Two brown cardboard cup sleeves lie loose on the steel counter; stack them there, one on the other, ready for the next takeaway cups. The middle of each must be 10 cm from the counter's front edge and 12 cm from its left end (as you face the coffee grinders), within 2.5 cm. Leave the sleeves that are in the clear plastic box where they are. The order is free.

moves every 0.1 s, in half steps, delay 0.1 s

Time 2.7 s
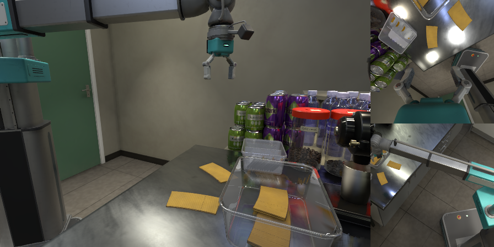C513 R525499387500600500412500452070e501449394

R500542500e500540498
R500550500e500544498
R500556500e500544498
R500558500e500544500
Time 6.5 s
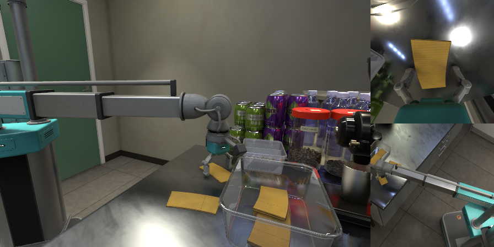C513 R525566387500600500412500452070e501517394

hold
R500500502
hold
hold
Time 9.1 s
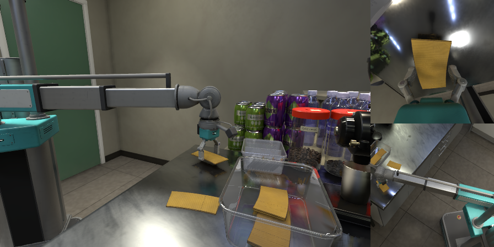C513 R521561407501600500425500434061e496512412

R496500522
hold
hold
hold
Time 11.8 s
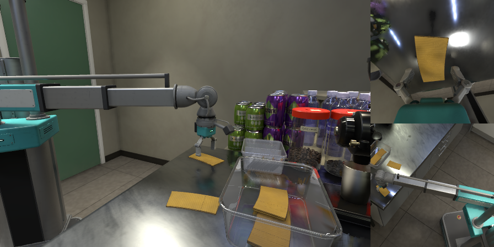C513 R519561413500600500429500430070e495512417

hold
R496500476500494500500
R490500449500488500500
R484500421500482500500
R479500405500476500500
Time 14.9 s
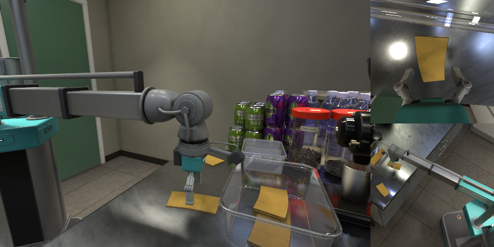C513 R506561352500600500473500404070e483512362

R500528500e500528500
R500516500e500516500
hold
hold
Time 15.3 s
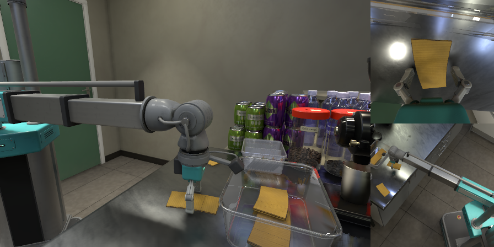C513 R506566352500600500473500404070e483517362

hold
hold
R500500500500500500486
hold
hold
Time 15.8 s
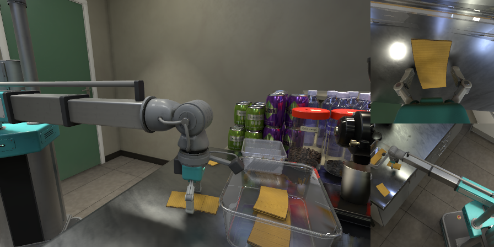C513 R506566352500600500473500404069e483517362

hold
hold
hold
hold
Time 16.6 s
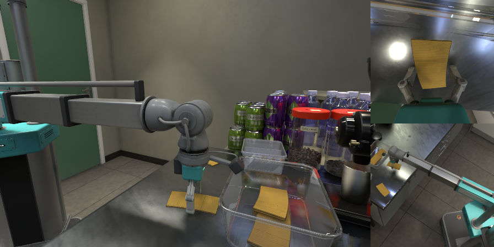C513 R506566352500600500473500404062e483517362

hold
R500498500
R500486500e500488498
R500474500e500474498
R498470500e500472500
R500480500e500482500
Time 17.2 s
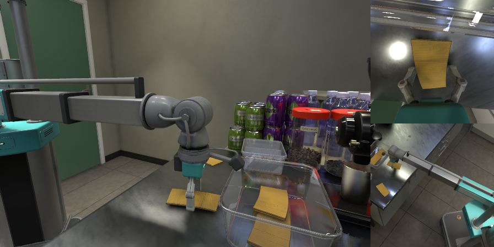C513 R506563352500600500473500404061e483514362

hold
R500500500
hold
hold
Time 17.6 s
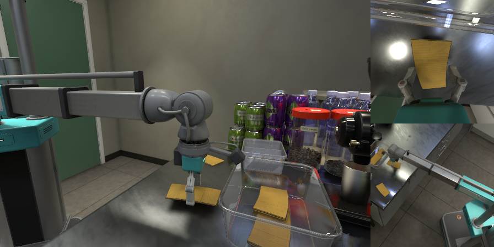C513 R506561352500600500473500404061e483512362

R500500504
R504500522500504500500
R509500545500510500500
R515500571500516500500
R519500587500522500500
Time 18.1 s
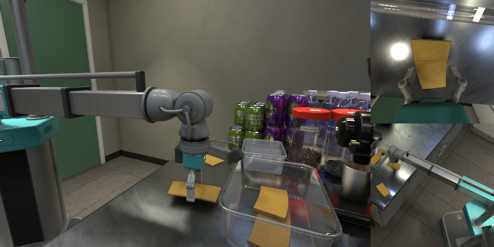C513 R507561356500600500470500405061e484512367

R519500595500524500500
R519500595500522500500
R519500595502522500500
R519500597502524500500
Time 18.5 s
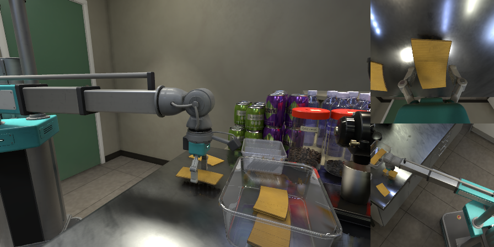C513 R512561378500600500453500412061e489512388

R519500595500524500500
R519500595500522500500
R519500595500522500500
R519500591502522500500
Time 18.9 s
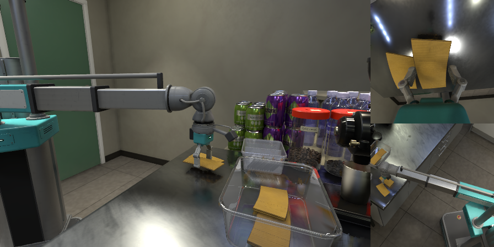C513 R516561396500600500440500420061e492512402

R516500573502518500500
R510500549500512500500
R504500526
hold
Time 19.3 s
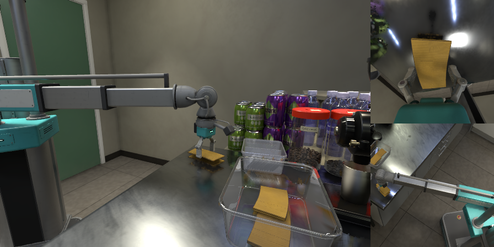C513 R519561412500600500430500429061e495512416

hold
hold
R500502500
R500510500e500510500
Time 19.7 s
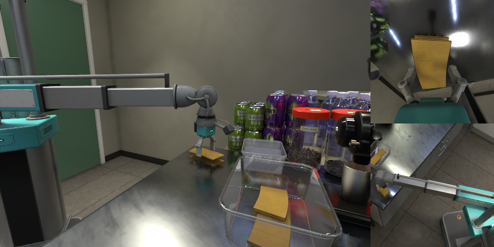C513 R519561413500600500430500429061e495512417

R500520500e500520500
R502526500e500526500
R500518500e500520500
hold
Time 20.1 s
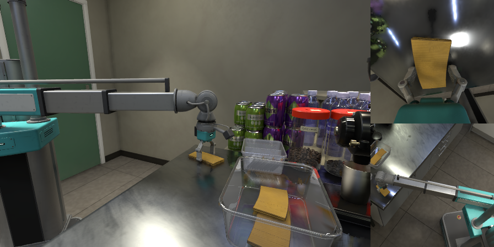C513 R520565413500600500430500429061e495515417

R500500500
hold
hold
hold
R500500500500502500510
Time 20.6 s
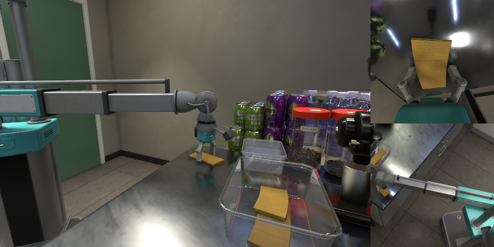C513 R520565413500600500430500429061e495516417

hold
hold
hold
hold
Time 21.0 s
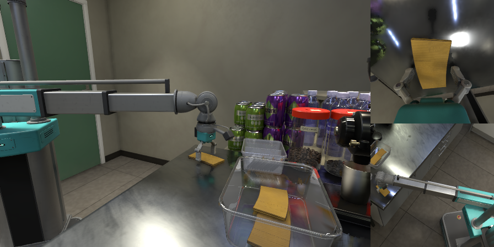C513 R520565413500600500429500430070e495516417

hold
R500496500
R500486500e498488500
R500472500e498472500
R498458500e498462500
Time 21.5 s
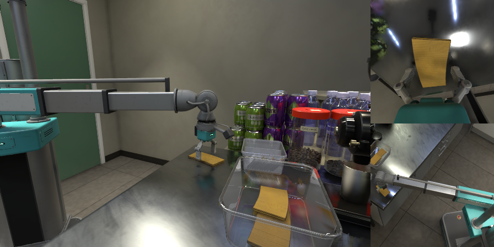C513 R520563413500600500429500430070e495515417

R498446500e498456500
R500440500e498454500
R500440500e500456500
R500440500e500456500
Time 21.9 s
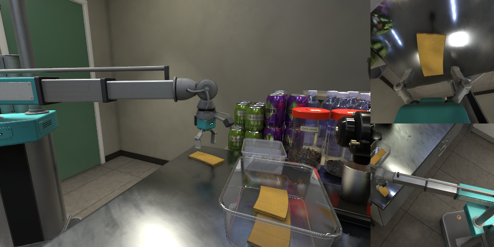C513 R519552413500600500429500430070e495503417

R500440500e498456500
R500442500e500456500
R500442500e498456500
R500442500e498456500
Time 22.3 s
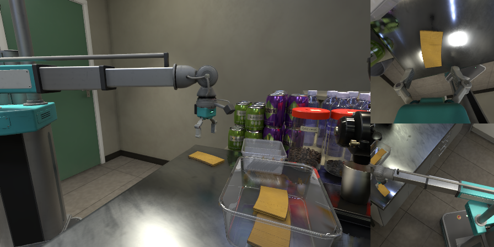C513 R519544413500600500429500430070e495496417

R500450500e500456500
R500464500e498464500
hold
hold
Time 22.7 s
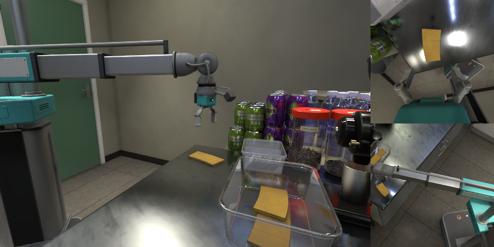C513 R519535413500600500429500430070e495487417

hold
hold
hold
hold
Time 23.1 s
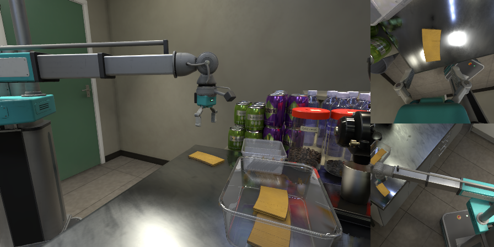C513 R519535413500600500429500430070e495486417

hold
hold
hold
hold
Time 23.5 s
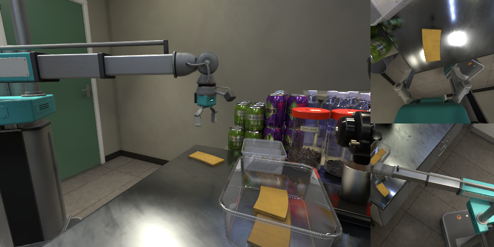C513 R520535413500600500429500430070e495486417

hold
hold
hold
hold
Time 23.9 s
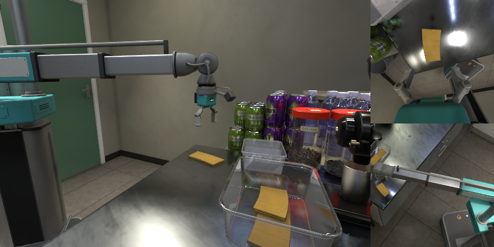C513 R519535413500600500429500430070e495486417

done
